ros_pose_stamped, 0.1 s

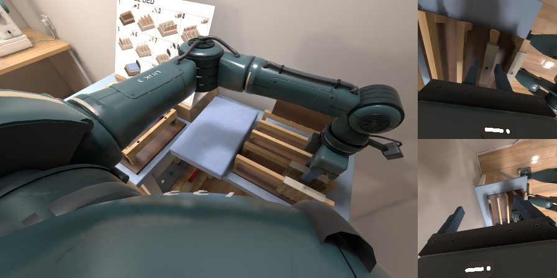R 548 -258 350, 0 0 -100, -100 0 0, 110. L 398 -78 81, 0 0 -100, -100 2 0, 34. Base. Head 31 52. Camera 94 39 465, 53 32 -78, 52 -85 0
right_pose: {position: {x: 0.5483, y: -0.2577, z: 0.3499}, orientation: {x: 0.708, y: -0.706, z: 0.002, w: 0.001}}
right_gripper: {position: 0.1100}
left_pose: {position: {x: 0.3982, y: -0.0780, z: 0.0813}, orientation: {x: 0.701, y: -0.713, z: -0.001, w: 0.000}}
left_gripper: {position: 0.0336}
base: {forward: 0.0000, left: 0.0000, turn_left: 0.000}
head: {pan: 0.548, tilt: 0.900}

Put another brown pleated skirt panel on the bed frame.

right_pose: {position: {x: 0.5482, y: -0.2578, z: 0.3501}, orientation: {x: 0.708, y: -0.706, z: 0.002, w: 0.001}}
left_gripper: {position: 0.0000}
base: {forward: -0.0001, left: 0.0002, turn_left: 0.000}
